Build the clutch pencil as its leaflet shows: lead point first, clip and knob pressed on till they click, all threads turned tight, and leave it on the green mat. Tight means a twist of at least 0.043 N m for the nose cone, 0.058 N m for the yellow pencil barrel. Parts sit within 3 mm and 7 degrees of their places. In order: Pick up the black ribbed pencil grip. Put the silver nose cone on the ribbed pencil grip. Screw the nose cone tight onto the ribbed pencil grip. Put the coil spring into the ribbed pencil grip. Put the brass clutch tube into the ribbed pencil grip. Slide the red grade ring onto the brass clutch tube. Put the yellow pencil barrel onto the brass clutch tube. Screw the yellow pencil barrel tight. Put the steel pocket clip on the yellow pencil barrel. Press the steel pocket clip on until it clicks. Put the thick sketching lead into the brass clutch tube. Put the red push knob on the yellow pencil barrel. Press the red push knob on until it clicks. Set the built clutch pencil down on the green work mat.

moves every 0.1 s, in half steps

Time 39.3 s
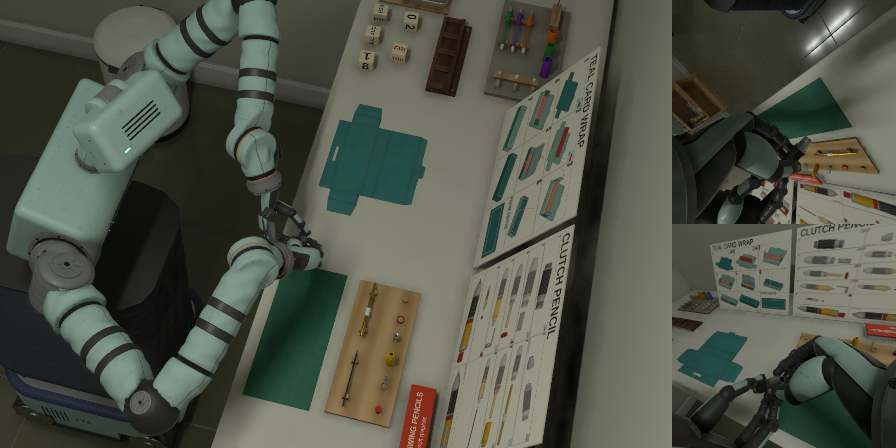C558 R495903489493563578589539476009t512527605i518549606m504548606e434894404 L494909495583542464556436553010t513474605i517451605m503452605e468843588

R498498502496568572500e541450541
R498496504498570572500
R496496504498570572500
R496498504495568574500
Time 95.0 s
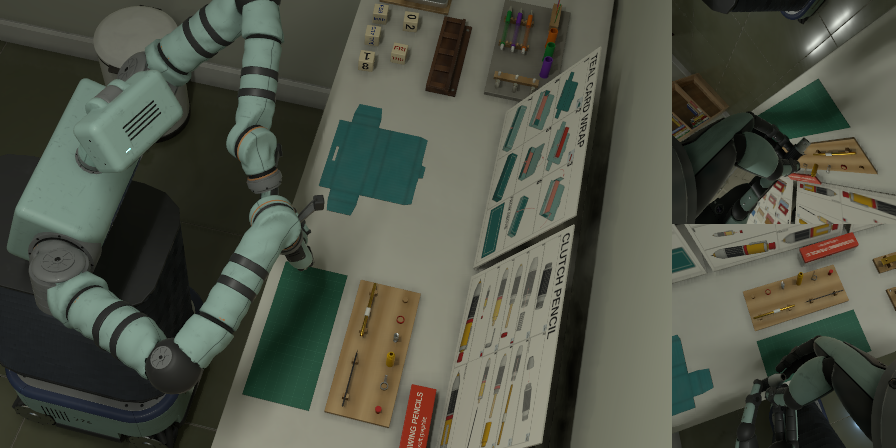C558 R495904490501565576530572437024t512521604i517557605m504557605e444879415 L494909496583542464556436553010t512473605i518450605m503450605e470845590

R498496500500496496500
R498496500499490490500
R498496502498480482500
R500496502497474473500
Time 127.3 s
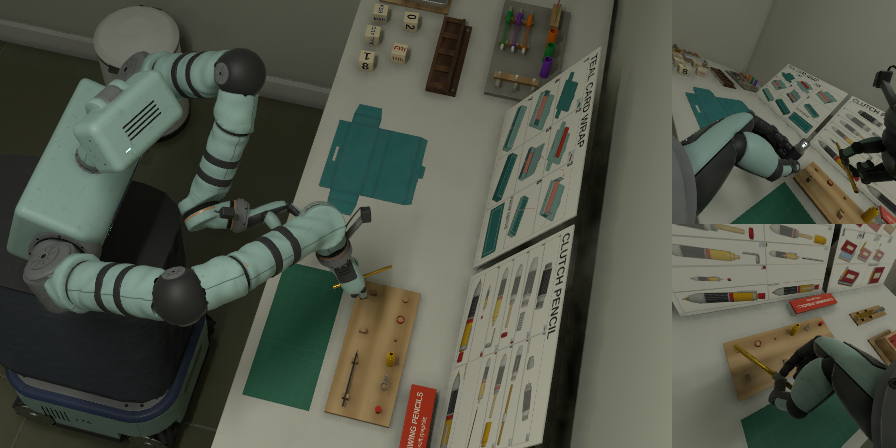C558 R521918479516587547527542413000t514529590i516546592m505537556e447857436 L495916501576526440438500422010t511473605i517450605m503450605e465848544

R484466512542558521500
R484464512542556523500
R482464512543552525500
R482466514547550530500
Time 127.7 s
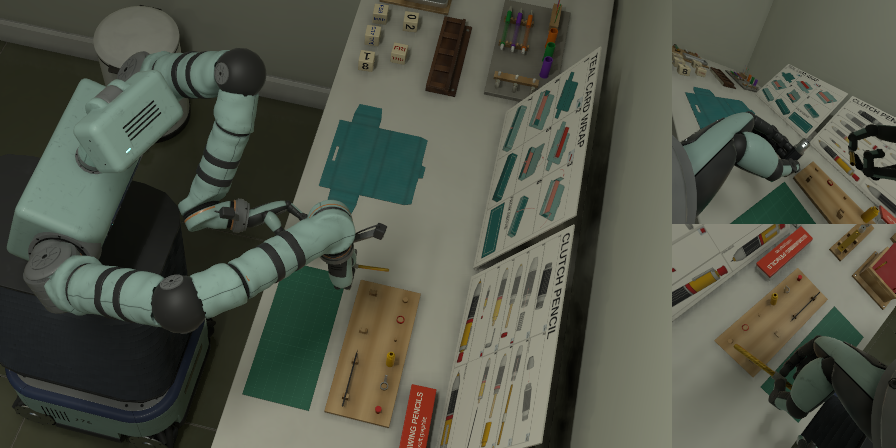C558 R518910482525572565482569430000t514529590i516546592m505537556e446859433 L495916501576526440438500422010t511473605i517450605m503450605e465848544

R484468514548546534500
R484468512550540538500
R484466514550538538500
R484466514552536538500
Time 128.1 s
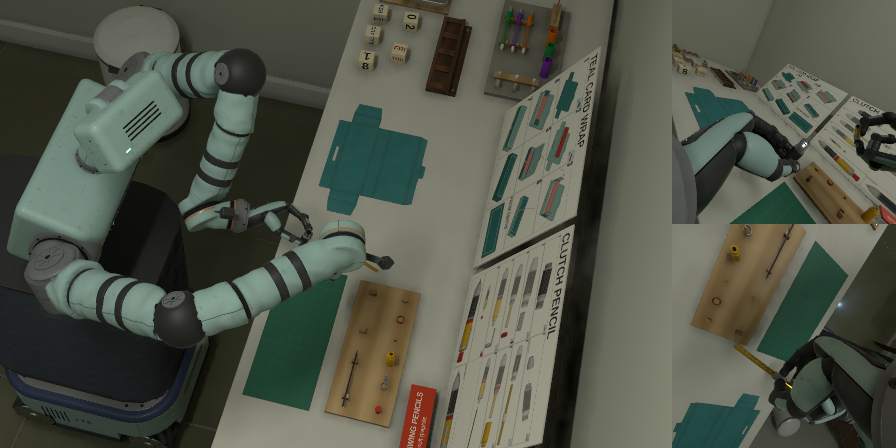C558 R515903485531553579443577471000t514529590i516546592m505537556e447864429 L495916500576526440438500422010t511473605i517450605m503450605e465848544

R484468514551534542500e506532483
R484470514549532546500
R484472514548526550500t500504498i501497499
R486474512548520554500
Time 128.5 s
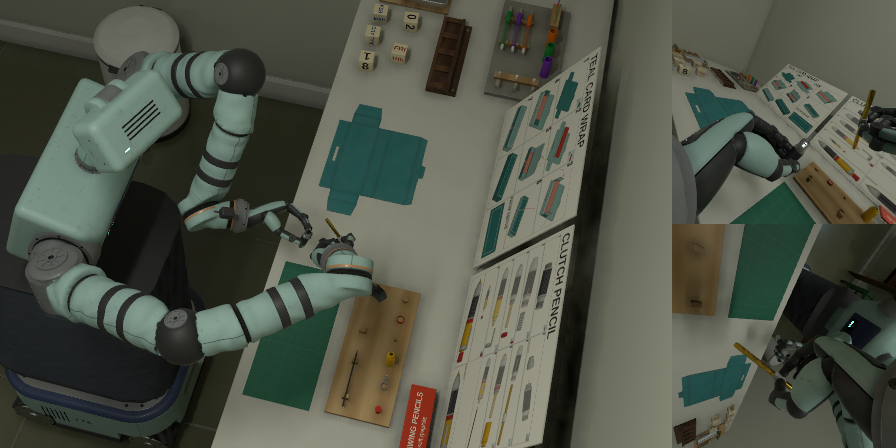C558 R512896488534534588416553512000t514529590i516546592m505537556e447871424 L495916500576526440438500422010t511473605i517450605m503450605e465848544

R488474513548516556500
R488476513548514556500
R486476512548514556500
R486476514548514556500e500546482
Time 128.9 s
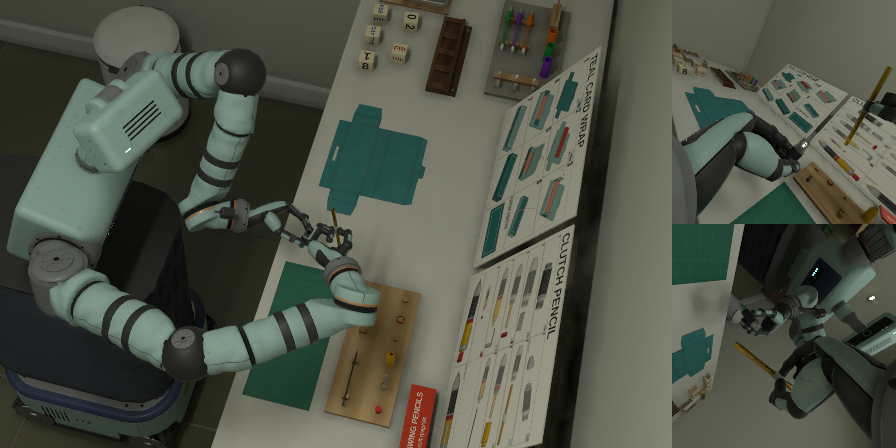C558 R510890491534517593406505533000t514529590i516546592m505537556e449881421 L495916500576526440438500422010t511473605i517450605m503450605e464848544

R482478516544512554500e493542477
R477484521539512549500e487542472
R470494529527508531500e485528476
R464506530
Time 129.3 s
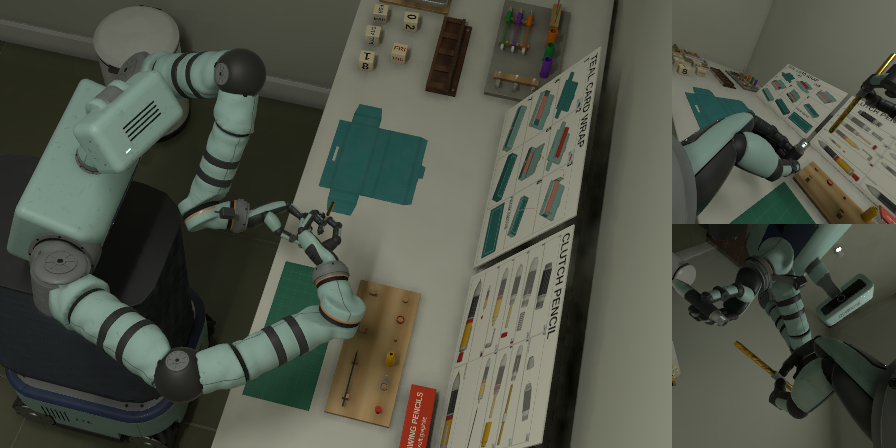C558 R505887495537505593412469537000t514529590i516546592m505537556e445887415 L495916500576526440438500422010t511473605i517450605m503450605e464847544

R473512521504500502500
R486512512
R495508505
R498502504
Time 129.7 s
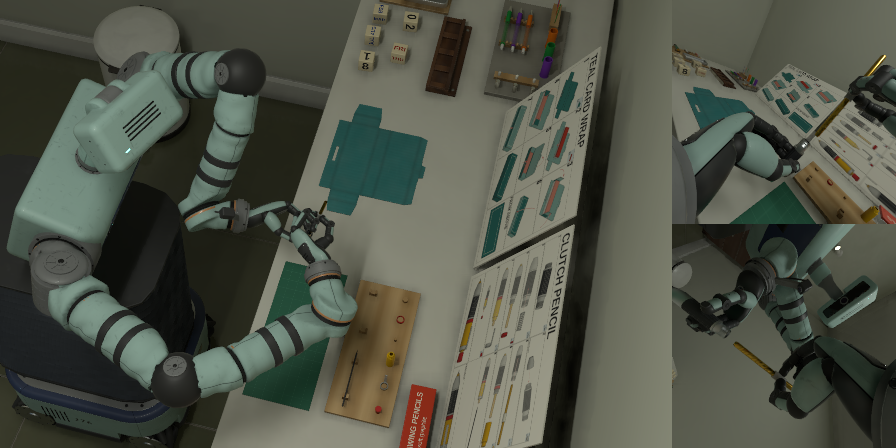C558 R503890497537504593413468536000t514529590i516546592m505537556e444889414 L495916500576526440438500422010t511473605i517450605m503450605e465848544

hold
hold
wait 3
R496498502502500500500
R494498501506502501500
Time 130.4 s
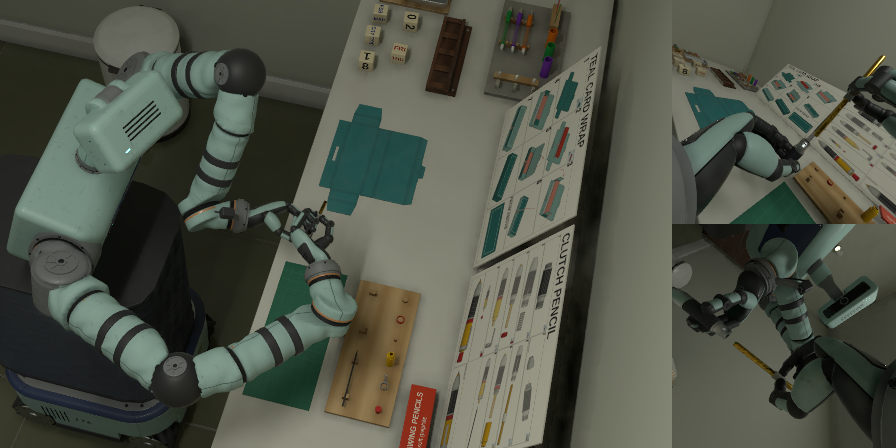C558 R502890497537504593412468536000t514529590i516546592m505537556e444889413 L495916500576526440438500422010t511473605i517450605m503450605e464848544

R494502501508502501500
R494504501510502503500
R496504502
R496502504
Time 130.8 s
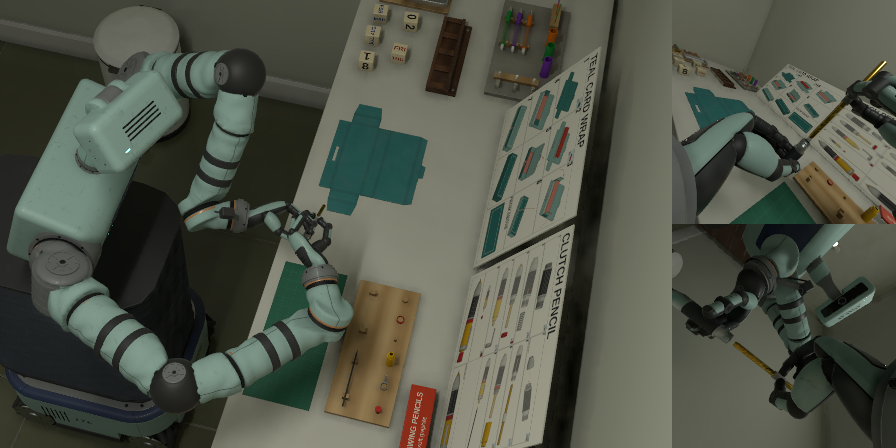C558 R502891497538499592414464535000t514529590i516546592m505537556e443892412 L495916500576526440438500422010t511473605i517450605m503450605e465848544

R496500504
hold
Rt501503499i500496498
hold
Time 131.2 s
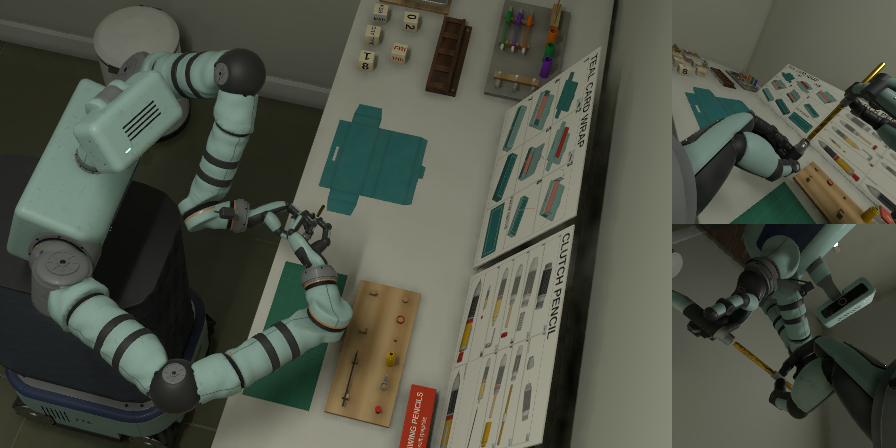C558 R502891497538499592414464535000t514529590i516546592m505537556e443892412 L495916500576526440438500422010t511473605i517450605m503450605e465848544

hold
hold
hold
R498500504498500498500
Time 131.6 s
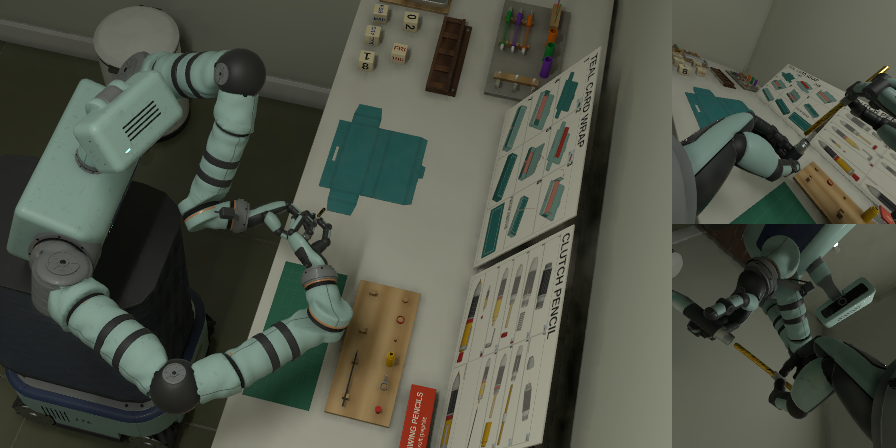C558 R502891497538499592414464535000t514529590i516546592m505537556e443892412 L495916500576526440438500422010t511473605i517450605m503450605e465848544

R498504504496500498500
R495510505
R493514505498500500500
R493518505
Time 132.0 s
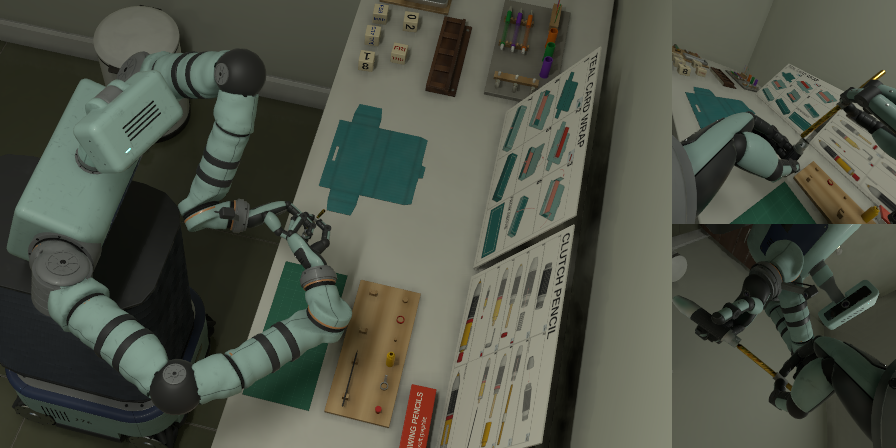C558 R501894497538500592413466536000t514529590i516546592m505537556e443893412 L495916500576526440438500422010t511473605i516450605m503450606e465848544

R493518505
R493514505
R496508504t501503499i501497498
R496504504
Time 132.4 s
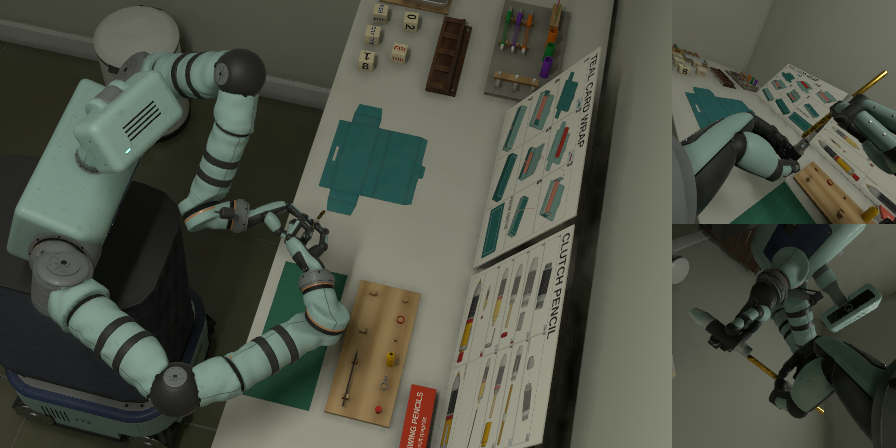C558 R500897498538501592413466536000t514530590i516545592m505537556e443895412 L495916500576526440438500422010t511473605i516450605m503450606e465848544

Lt504479492i501511496m500509496
hold
hold
hold
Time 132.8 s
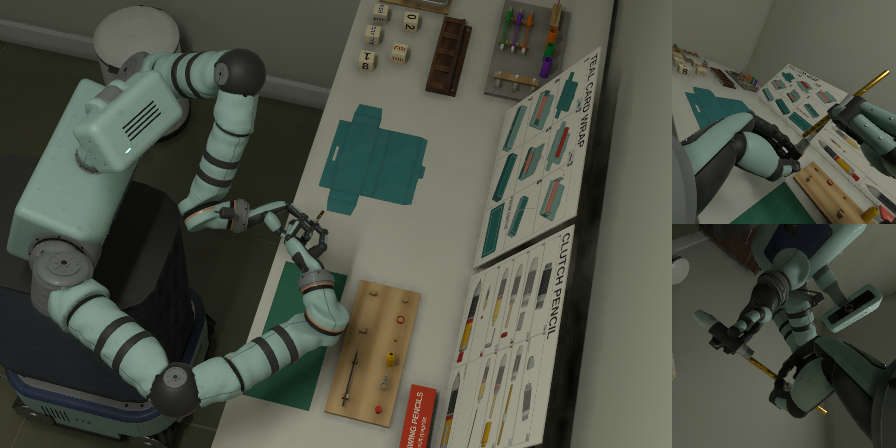C558 R500898498538501592413466536000t515530590i516544591m505537556e443895412 L495916500576526440438500422010t512473605i518450605m503450606e465848544

Li499510496m501508496
hold
hold
R498494504502498504500
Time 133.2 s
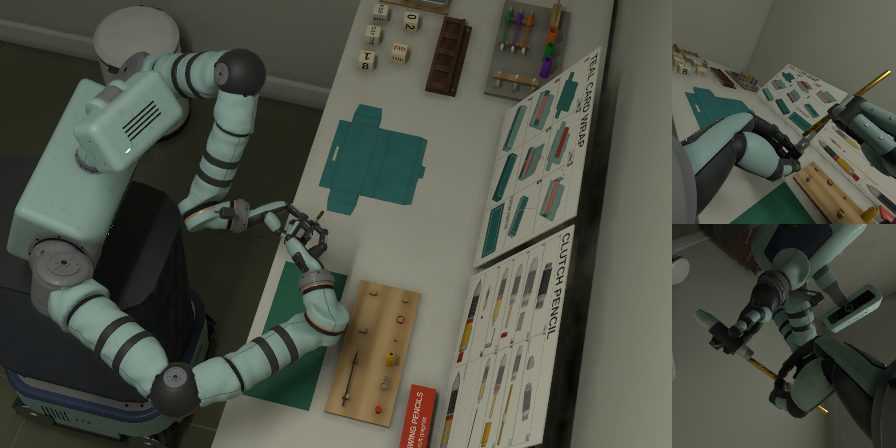C558 R500898498538501592413466536000t515530590i516544591m505537556e443895412 L495916500576526440438500422010t512473605i518450605m503450605e465848544

R495492505503498508500
R495490505503500508500
R498488502
R500490502
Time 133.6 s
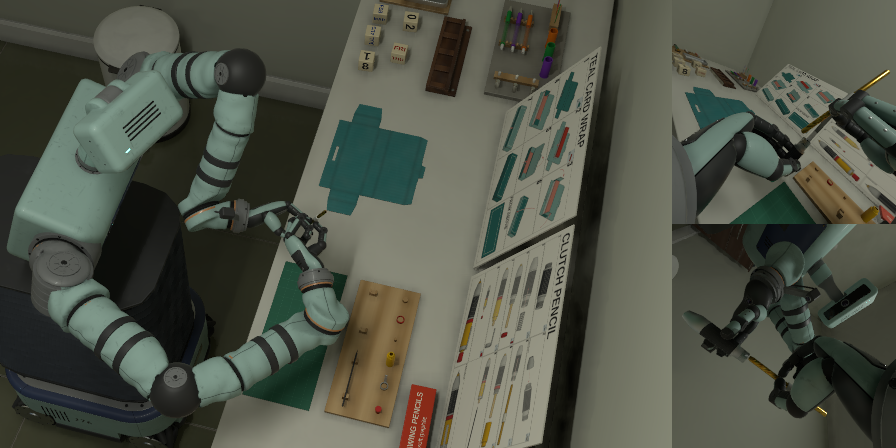C558 R500896498537501593415460535000t515530590i516544591m505537556e443895412 L495916500576526440438500422010t513473605i518450605m503450605e465848544

hold
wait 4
R498496502
hold
hold
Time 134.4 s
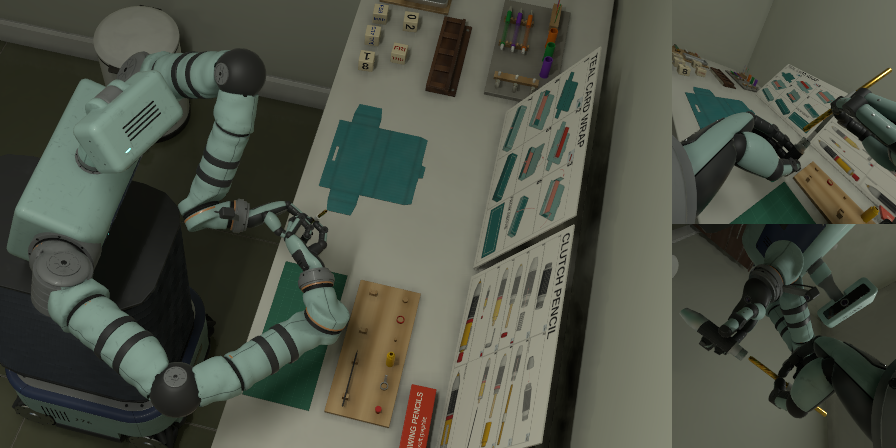C558 R500896498537501593415461535000t515530590i516544591m505537556e443895412 L495916500576526440438500422010t513473605i518450605m503450605e465848544

R498502504498500500500
R497506506
R497508506
R497506506
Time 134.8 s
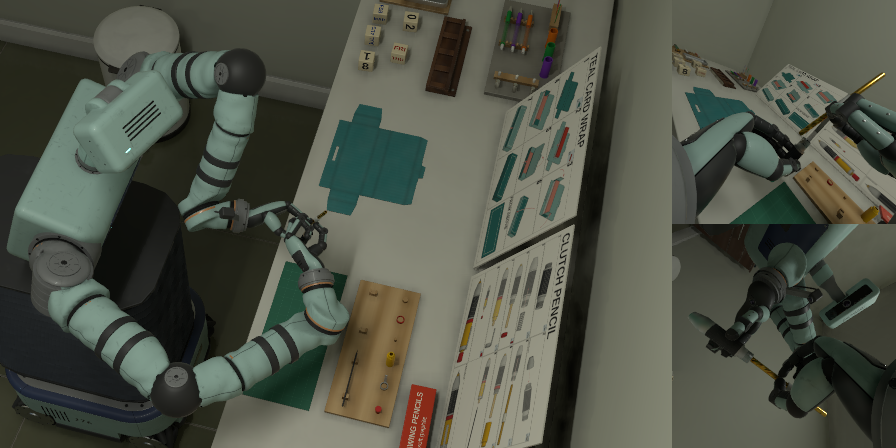C558 R500898499538502593415461535000t515530590i516544591m505537556e443896412 L495916500576526440438500422010t513473605i518450605m503450605e465848544

R498502504
hold
hold
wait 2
Rt501504498i500498499
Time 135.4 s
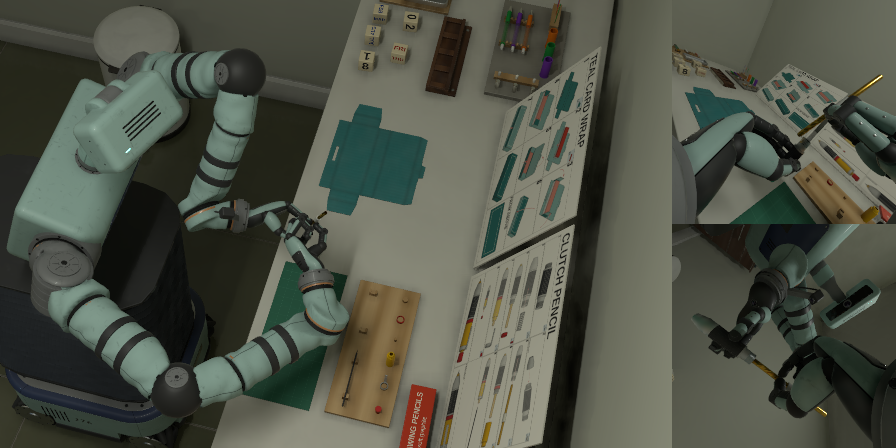C558 R500898499537502593415461535000t515530590i516544591m505537556e444896412 L495916500576526440438500422010t513473605i518450605m503450605e465848544

hold
Lt501479492i499511496
hold
hold
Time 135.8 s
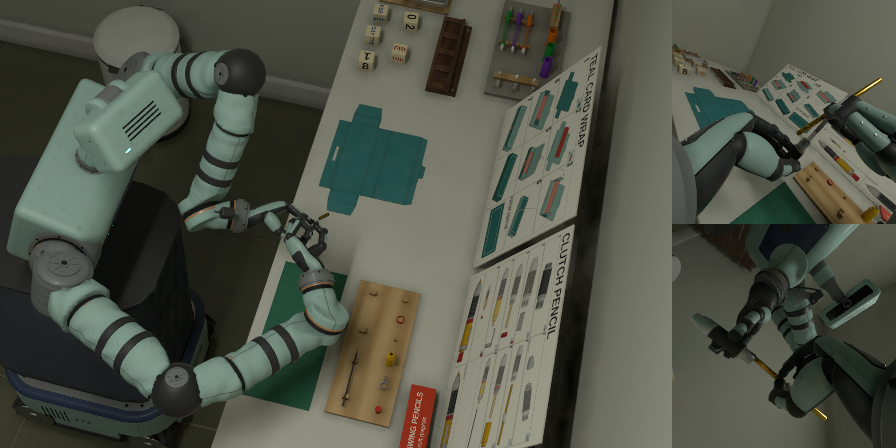C558 R500898499537502593415461535000t515530590i516545592m505537556e444896412 L495916500576526440438500422010t512473605i518450605m503450605e465848544

R496500504500500498500
R493504505500500496500
R493512505498500496500
R493518505
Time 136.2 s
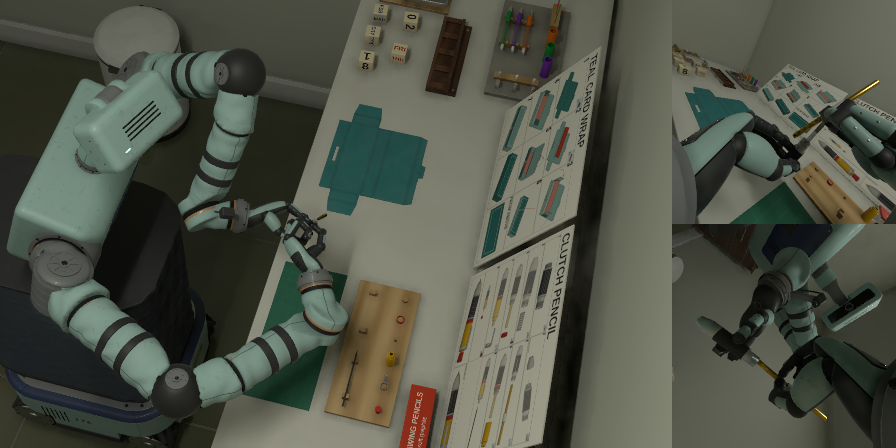C558 R499900499538501593414463535000t515530590i516545592m505537556e443897412 L495916500576526440438500422010t512473605i518450605m503450605e465848544

R491520505
R491522507500500500500e502510502
R491522507e504508504
R491520505
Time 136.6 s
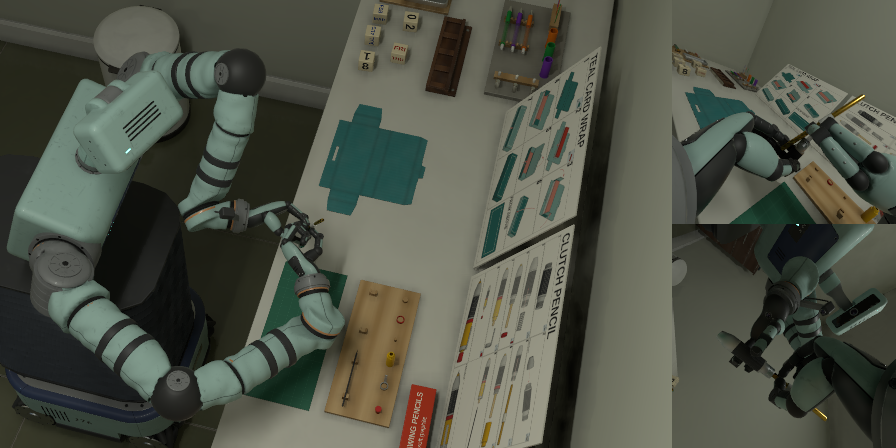C558 R498906500538501593414463535000t515530590i516545592m505537556e443899412 L495916500576526440438500422010t512473605i518450605m503450605e465848544

R494512503
R496508504
Rt500503498i500497499
hold
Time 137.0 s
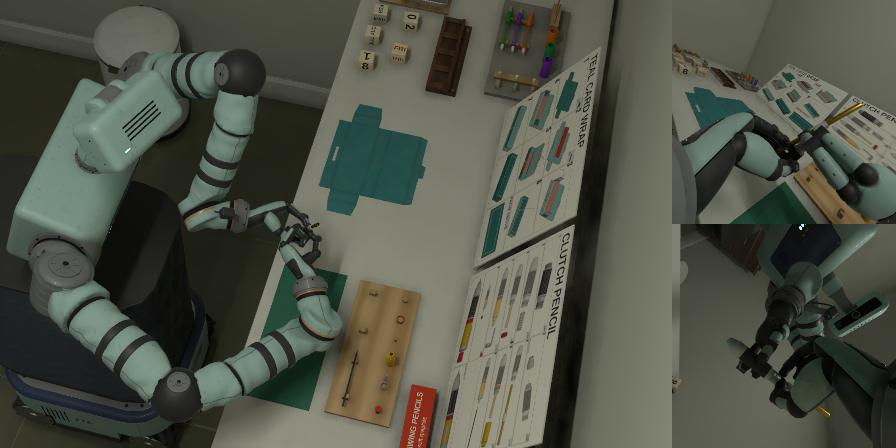C558 R497908500538501593414463535000t514530590i516545592m505537556e443900412 L495917500576526440438500422010t511472605i518450605m503450605e465848544

hold
hold
hold
Lt504479493m501510496
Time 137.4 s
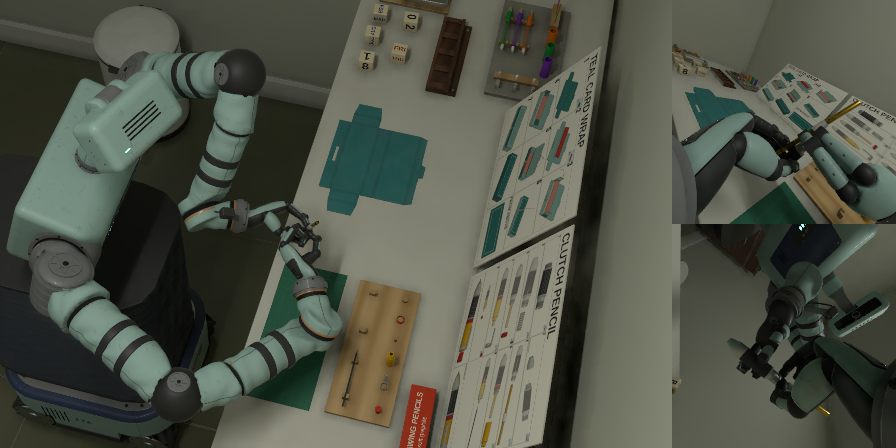C558 R497908500538501593414463535000t513530590i516545592m505537556e443900412 L495916500576526440438500422010t511472605i518450605m503450605e465848544

hold
hold
R498494502
R500490500
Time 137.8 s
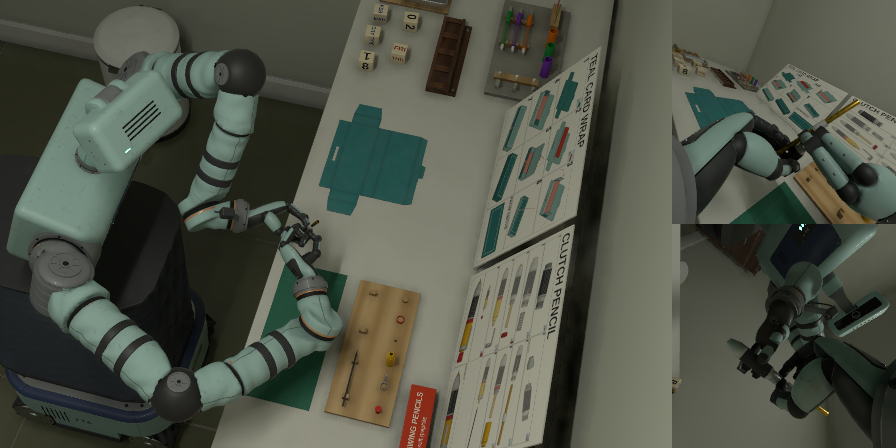C558 R497908500538501593414463535000t513530590i516545593m505537556e443900412 L495916500576526440438500422010t511473605i518450605m503450606e465848544

R500486498
R500482496t502502500
R503478494
R505474493m500499501
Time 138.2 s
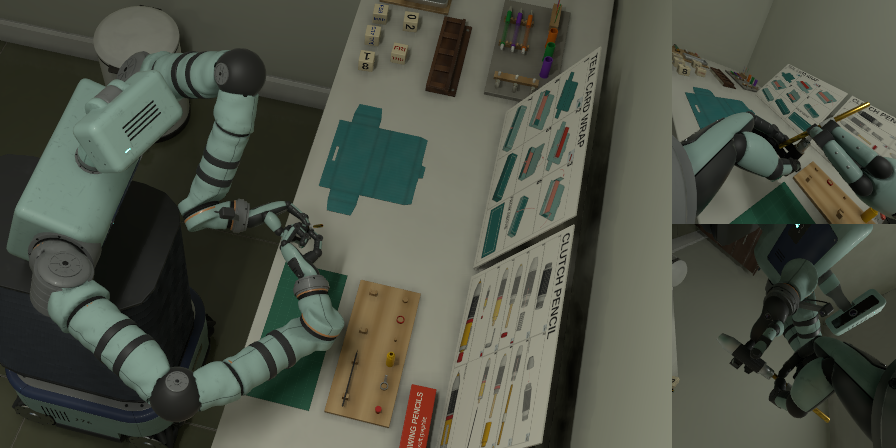C558 R498905499538501593414463535000t515530590i516545592m505537556e443898411 L495916500576526440438500422010t512473605i518450605m503450606e465848544

R505472493t500502499
R503472494
R503474492t499502499i500498499
R505474493
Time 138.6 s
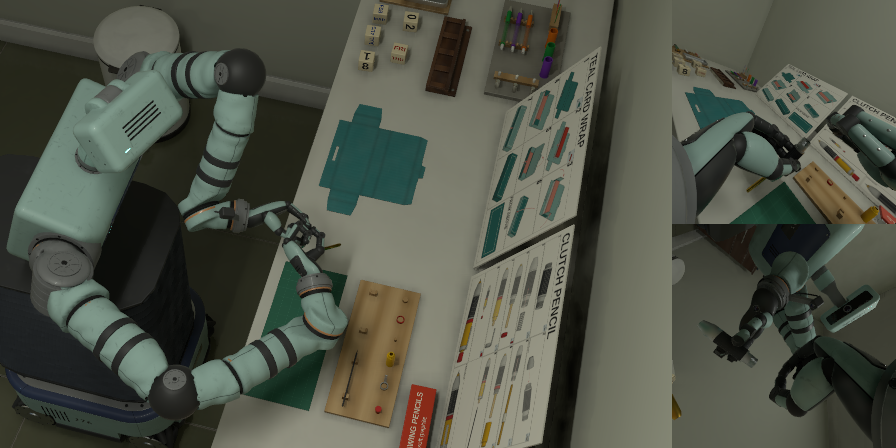C558 R499900497538501593414463535000t515532590i516543591m505536557e443896411 L495916500576526440438500422010t512473605i518450605m503450606e465848544

R505478495
R502484498t500502500i500498499m500501499
R500490500
Rt500501500
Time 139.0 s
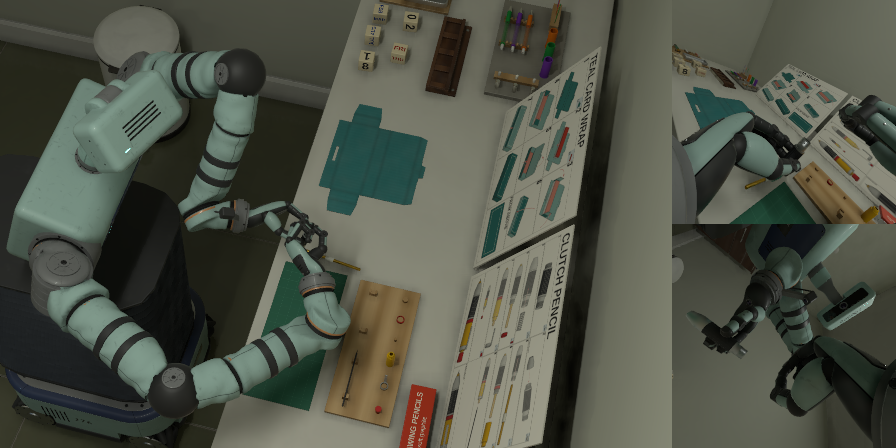C558 R500896496538501593414463535000t515532590i516542591m505537556e443894411 L495916500576526440438500422010t512473605i518450605m503450606e465848544

R498496502t500501500
Rm500500501
hold
B500501500
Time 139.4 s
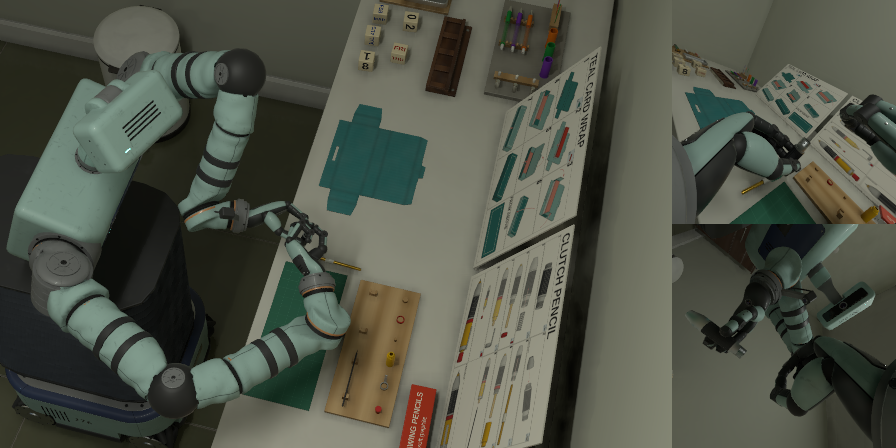C558 R500896496538501593414463535000t515532590i516542591m506537556e443894411 L495916500576526440438500422010t512473605i518450605m503450606e465848544

B500510500
B500524500
B500536500
B500541501
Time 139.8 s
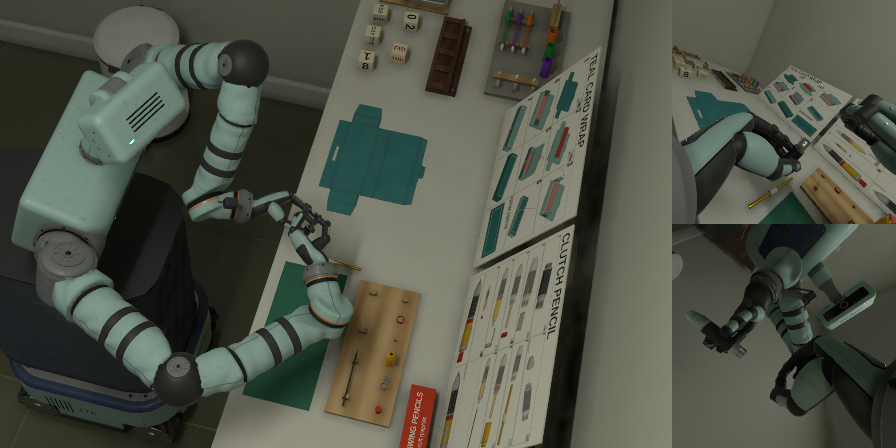C558 R502896504538501593414463535000t515532590i516542591m506537557e445894421 L497916509576526440438500422010t512473605i518450605m503450606e467847553

Rt500502499 B500537501
B500523501
hold
hold
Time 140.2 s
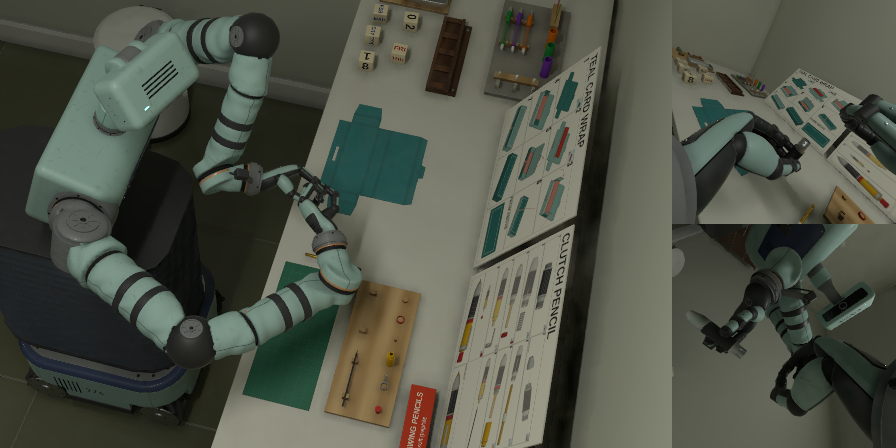C558 R506896517537502593414463535000t515533590i516542591m506537557e447894431 L500916522576526440438499422010t513473605i518450605m503450606e469848563

hold
hold
hold
hold
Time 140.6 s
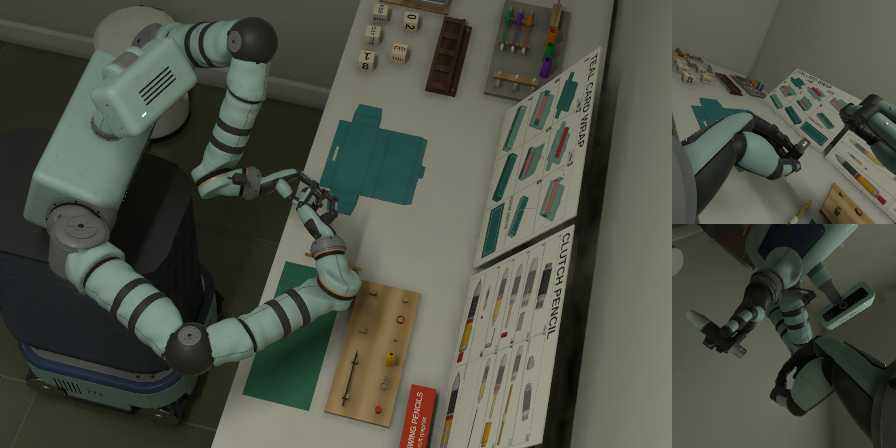C558 R505896515537501593414463535000t515533590i516542591m506537557e448894431 L500916520576526440438500422010t513473605i518450605m503450606e469848563

hold
hold
Rt500501500i500499500m500500501 L501496508
Rt500497500i500504500m500500502 L508496521
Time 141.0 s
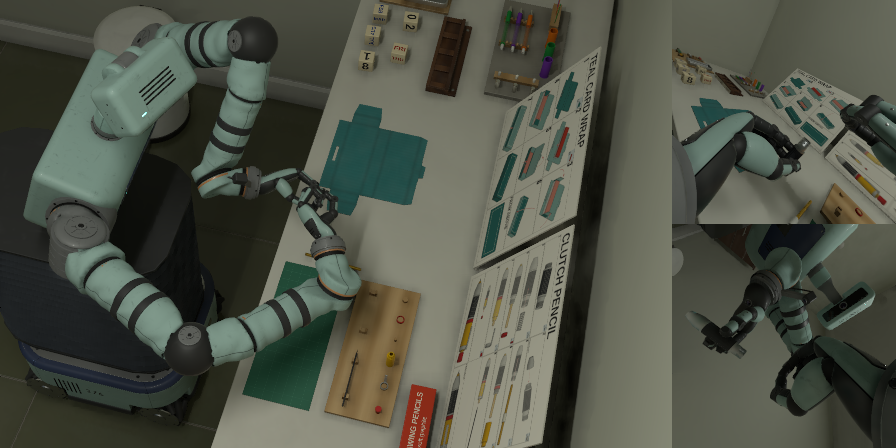C558 R505896515537501593414463535000t515533590i516542591m506537557e448894430 L500916520576526440438500422010t513473605i518450605m503450606e469847564

Rt500493501i499510500m500501503 L518496536
R498496504498500498500t500492502i499511500m500501503 L526496549500502500500
R498498502493498493500t500494500m500500502 L536494567e541508581
R498502500484496486500t500497500m500499503 L545492582e555528617
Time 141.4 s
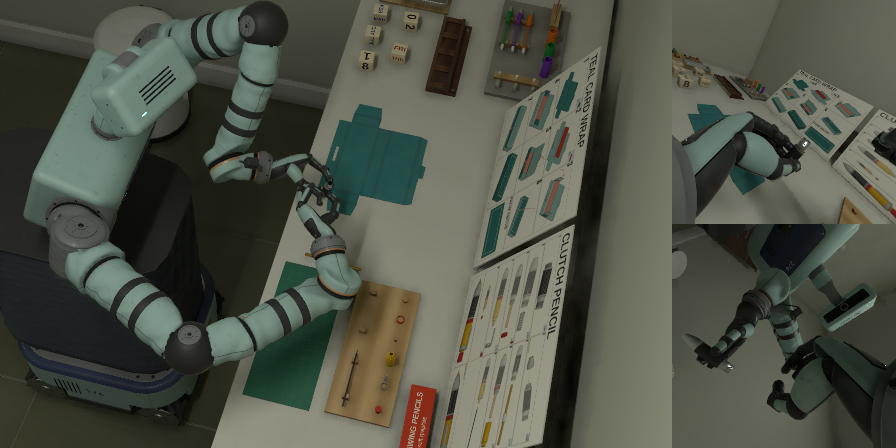C558 R505896515537501593413465535006t515526591i515552591m506538560e448894431 L505916529575526439437500422010t513473605i518450605m503450606e475847576

R500506498471494474500 L550492590e548532637
R500508498458492463500 L553494597e533536651
R498508496453492456500 L549492592e519552663
R497510494451490456500 L544492586e500554653
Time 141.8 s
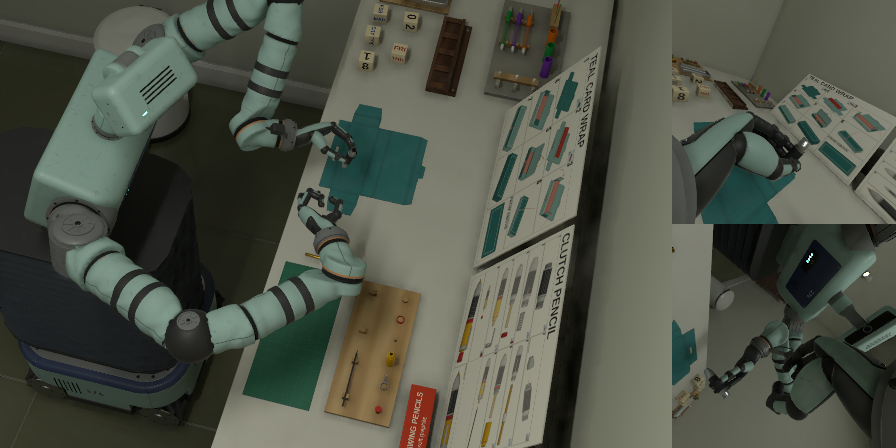C558 R505899514535518592407500536008t515525591i515554591m506537562e448885432 L517915551575526439437500422010t513473605i518450605m503451606e482855609

R497510494449488458500 L538492573e483544623
R497512492446486459500 L530494556e481540592
R497514492446482465500 L518496536e487534563
R499514492445478471500 L510494521e490518533
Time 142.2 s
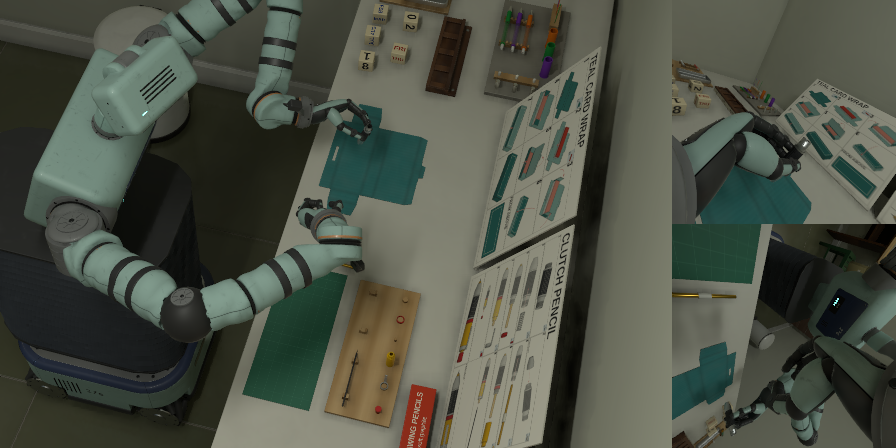C558 R505904512534542584410539517008t515525591i515554591m506537562e448873437 L524914564575526440437500422010t513473605i518450605m503451606e478864631

R499518492445474475500 L503496510e496508514
R501520490442472479500
R501518490442468483500 L498496500
R499520492443466487500
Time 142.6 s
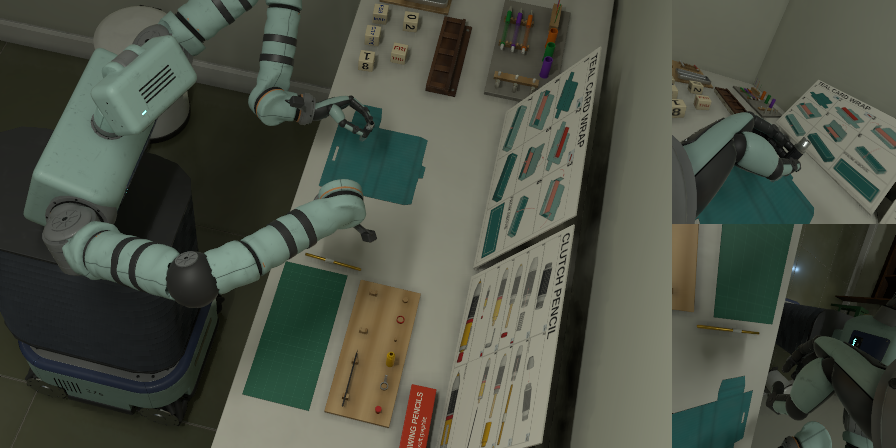C558 R506909509527569567418553477008t515525591i515554591m506537562e451862448 L525914565575526439437500422010t513473605i518450605m503451606e477865633

R499520494445462489500
R499522494446458494500
R499522494446456496500
R499524494448456500500
